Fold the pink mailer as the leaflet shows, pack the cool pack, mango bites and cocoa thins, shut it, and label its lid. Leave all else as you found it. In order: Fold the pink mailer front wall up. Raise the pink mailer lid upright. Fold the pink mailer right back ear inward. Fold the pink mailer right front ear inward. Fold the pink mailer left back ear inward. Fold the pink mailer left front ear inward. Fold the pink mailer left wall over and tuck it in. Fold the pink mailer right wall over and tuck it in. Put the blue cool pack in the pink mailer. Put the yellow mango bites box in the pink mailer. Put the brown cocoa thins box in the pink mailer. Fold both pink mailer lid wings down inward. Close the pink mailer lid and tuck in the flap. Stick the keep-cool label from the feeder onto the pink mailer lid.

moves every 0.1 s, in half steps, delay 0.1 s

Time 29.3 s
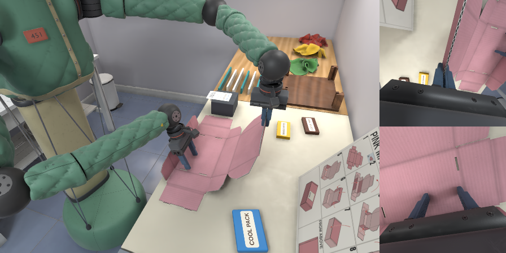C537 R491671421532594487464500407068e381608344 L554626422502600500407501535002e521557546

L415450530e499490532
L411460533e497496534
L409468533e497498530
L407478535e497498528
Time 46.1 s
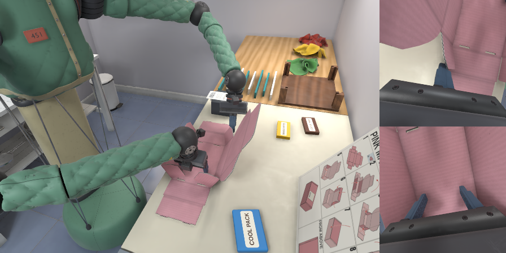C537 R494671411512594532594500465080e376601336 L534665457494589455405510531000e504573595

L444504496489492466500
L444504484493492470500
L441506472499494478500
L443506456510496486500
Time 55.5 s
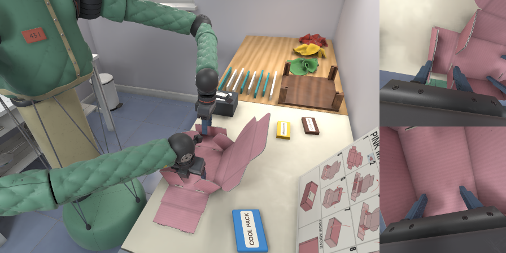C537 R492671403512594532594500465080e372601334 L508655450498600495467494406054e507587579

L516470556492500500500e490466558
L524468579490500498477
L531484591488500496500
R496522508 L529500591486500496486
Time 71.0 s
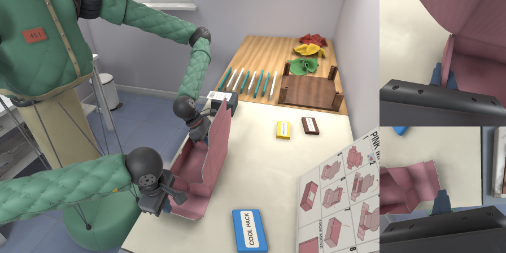C537 R474652355513598514464517408000e344592319 L516669436553583481464502407009e505598569

hold
R498510492502500498500
R497526482506500498500
R497542478510498496500
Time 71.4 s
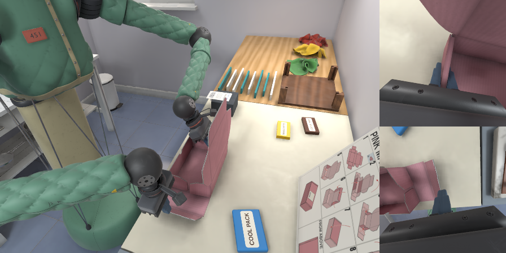C537 R474653355513598514464518408000e343592319 L516669436553583481464502407009e505598569

R500548484510498494500
R500554496510500494500
R500554506510500494500e502528514
R502546508508500494500
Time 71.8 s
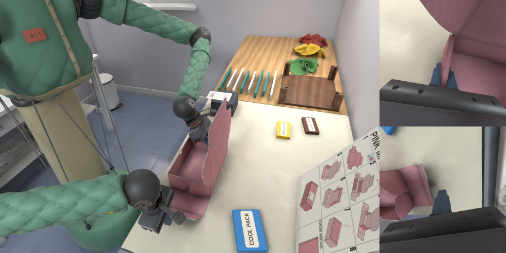C537 R474664352517596522466526410000e340598321 L515669436553583481464502407009e505598569

R502536506506500496500
R504520516504500498500
R507504526504500498500
R511494534
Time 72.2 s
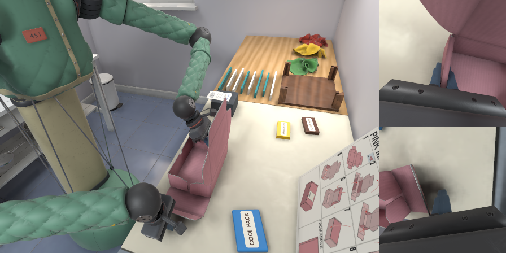C537 R475671354519595526467531411000e341601323 L515669436553583481464502407009e505598569

R513490534504500498500
R513484532504500496500
R511480528504500496500
R511472526506500494500
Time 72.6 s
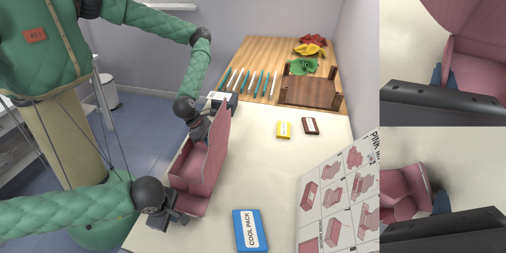C537 R478670360520594528467533412000e342602324 L516669436553583481464502407009e505598569

R509466522510500494500
R507460522512500494500
R507456526512500496500
R511452532510500496500
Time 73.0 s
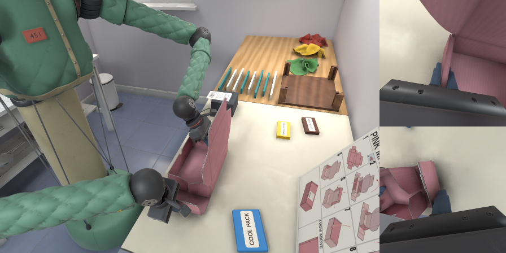C537 R480664365524591533468540414000e342603324 L515669436553583481464502407009e505598569

R513456534508498498515e522494501
R513464538506498498500
R513474538506500498540
R509488530508500496540
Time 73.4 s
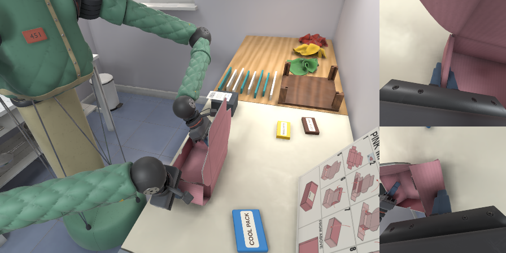C537 R483655371526589539470545416000e345602323 L515669436553583481464502407009e505598569

R504498516508500496540
R500504504506500498526
hold
hold
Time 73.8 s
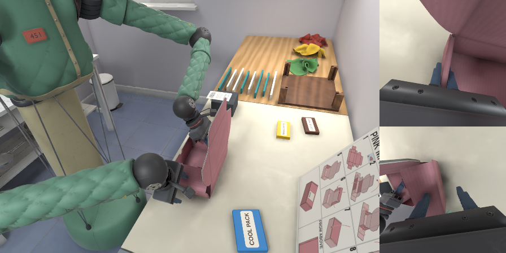C537 R484654375527586543471550418066e345603325 L515669436553583481464502407009e505598569

hold
R508500514504500498500
R517502528510500496493
R521502537512500494500
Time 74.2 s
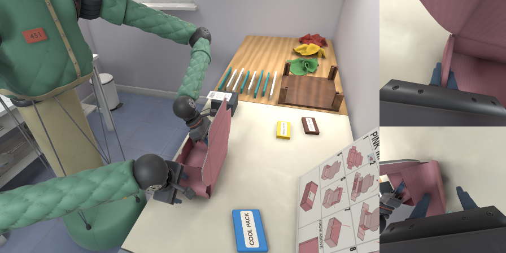C537 R485654376528585544471551419066e346604325 L515669436553583481464502407009e505598569

R521498541508502494485
R521496543498502494500
R519496539488504496497
R513502530478504499500
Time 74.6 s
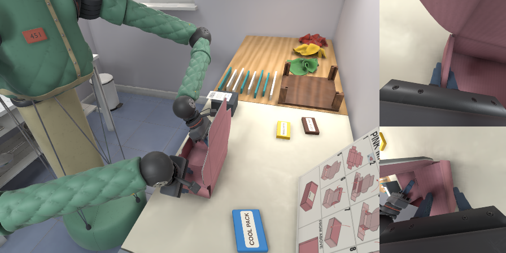C537 R489655384531582548473556422051e349608328 L515669436553583481464502407009e505598569

R509506518470504501497
R504510506466506503500e540476501
R502510502464506503500
R502510498464506501500
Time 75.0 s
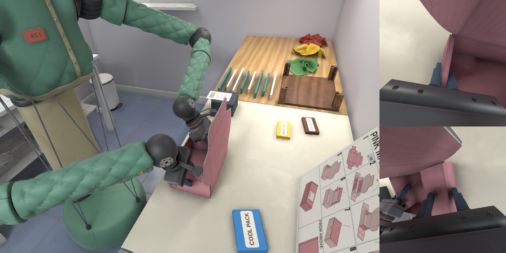C537 R492656388532590530470540413045e355605329 L515669436553583481464502407009e505598569

R502510498464506501496
R504510496462506499500
R504510494464506495500
R504512496466506491500
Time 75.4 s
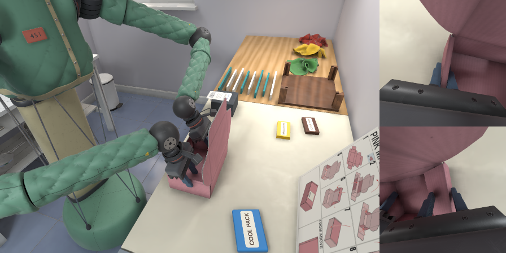C537 R493658387533594502466514407041e363601330 L515669436553583481464502407009e505598569

R504516494470506487495
R506520492477504483500
R508522490485500478486
R504522486489500480500
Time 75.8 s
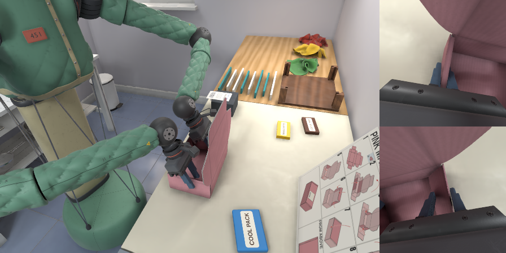C537 R494661387540590484463500407036e364603331 L515669436553583481464502407009e505598568

R500520486492502484490e488514502
R500522484492502488490
R502520486494500490491
R502522488
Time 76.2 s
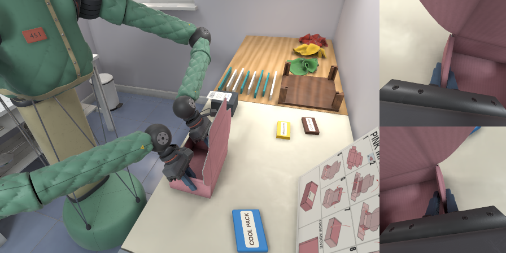C537 R495664384552583479463499407014e359606331 L516669436553583481464502407009e505598568

R502522490
R502524492
R500526492496504502500
R498528494
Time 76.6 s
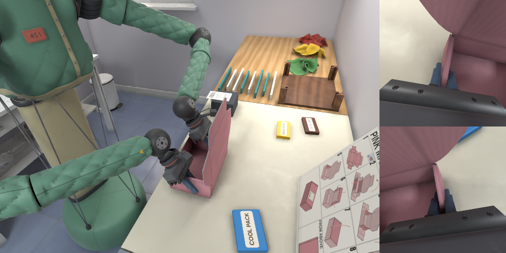C537 R496667384553582479464499407011e359607331 L516669436553583481464502407009e505598568

R498534494496502502497
R498536496496502500500
R500538496496502498506
R500538494
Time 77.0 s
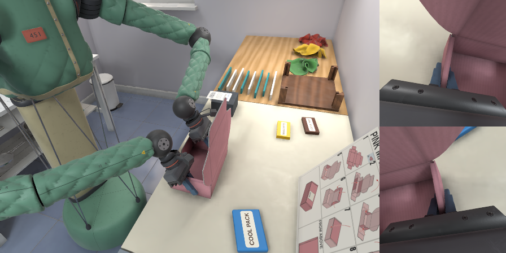C537 R495669383551583478463498407011e360608332 L516669436553583481464502407009e505598568

R500540494
R500540494
R502538494494502494510
R502538494490502492509
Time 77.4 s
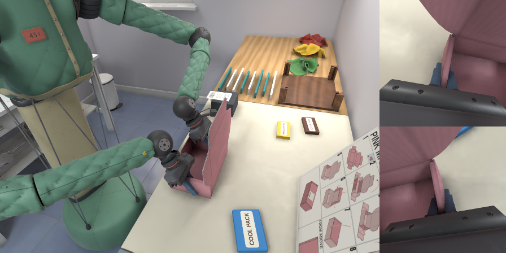C537 R495670383549584478463498407020e360608332 L515669436553583481464502407009e505598568

R504536494488504492500
R504536496488504492500
R504536498490504492500
hold
